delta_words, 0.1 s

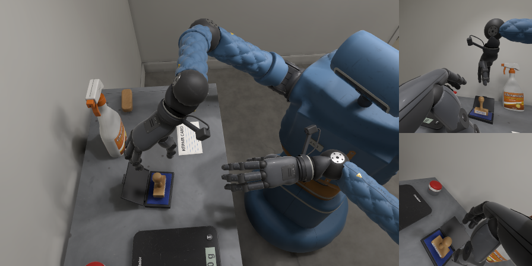R -112 601 343, 0 100 -1, -95 0 -33, 60, tips 17 9 124, 27 85 125, 6 85 124, -16 83 121. L 100 627 335, -79 53 30, 60 57 57, 96, tips 17 13 122, 29 -106 123, 6 -107 125, -18 -107 121. Camera 769, 0 82 57, 100 0 0

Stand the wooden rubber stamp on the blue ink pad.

R right 5 up 29 away 27 tipaway 0 open 4t500498500i500502500m500502500r499504500 L right 0 close 1t500500500
